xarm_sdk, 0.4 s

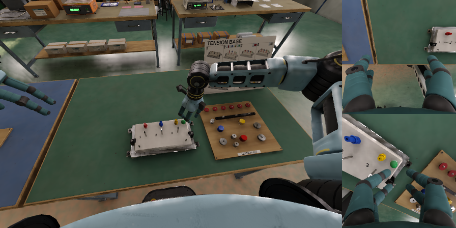R 432 -137 105, 0 0 -100, 57 -82 0, 30, tips 19 -24 131, 19 22 131, -19 23 131, -19 -22 131. L 378 362 310, 0 0 -100, 0 -100 0, 112, tips 19 66 131, 19 -66 131, -19 -66 131, -19 66 131. Base. Camera 125 -8 569, 57 -8 -81, -13 -99 0
right.set_servo_cartesian([432.2, -136.6, 104.8, -179.8, 0.1, 34.5])
right.set_gripper_position(227)
right.move_thumb(18.6, -23.7, 131.2)
right.move_index(18.6, 22.3, 131.0)
right.move_middle(-18.6, 22.6, 131.2)
right.move_ring(-18.6, -22.4, 131.4)
left.set_servo_cartesian([378.1, 362.4, 310.4, 180.0, 0.1, 0.0])
left.set_gripper_position(850)
left.move_thumb(18.6, 66.1, 131.0)
left.move_index(18.6, -66.1, 131.0)
left.move_middle(-18.6, -66.1, 131.0)
left.move_ring(-18.6, 66.1, 131.0)
base.move(0.0, 0.0, 0.0)

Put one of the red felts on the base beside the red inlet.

right.set_servo_cartesian([475.9, -212.5, 82.2, -179.8, 0.3, -4.8])
right.set_gripper_position(262)
right.move_thumb(18.6, -25.5, 131.1)
right.move_index(18.6, 25.3, 130.8)
right.move_middle(-18.6, 25.5, 131.0)
right.move_ring(-18.6, -25.3, 131.2)
left.set_servo_cartesian([378.3, 361.6, 310.5, 180.0, 0.1, 0.0])
base.move(-0.1, -0.2, 0.0)
